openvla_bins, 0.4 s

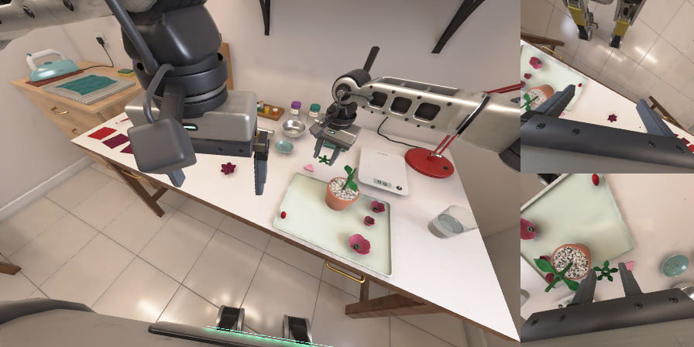R 197 -49 533, 0 66 75, -76 -49 43, 40. L -61 11 249, 0 66 75, -99 -9 8, 110. Base. Camera 1306, 0 -66 -75

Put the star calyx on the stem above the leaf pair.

167 135 78 128 128 128 87 128 128 128 128 128 128 255 128 128 128
